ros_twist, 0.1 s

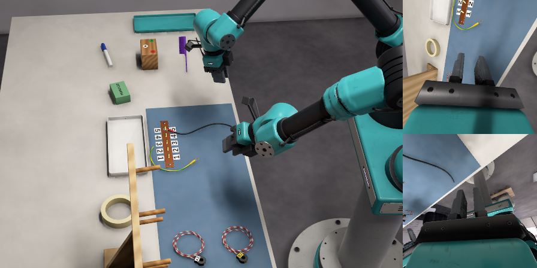R 597 -153 942, -23 5 -97, -39 -92 4, 17. L 581 169 960, 59 -27 -76, -81 -22 -55, 24. Camera 724 1271 2131, -4 -70 -71, -100 1 4

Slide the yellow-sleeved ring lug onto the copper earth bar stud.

right_twist: {linear: {x: 0.000, y: 0.001, z: 0.000}, angular: {x: 0.00, y: 0.00, z: 0.00}}
right_gripper: {position: 0.017}
left_twist: {linear: {x: 0.052, y: -0.045, z: -0.060}, angular: {x: 0.50, y: 0.19, z: -0.44}}
left_gripper: {position: 0.024}
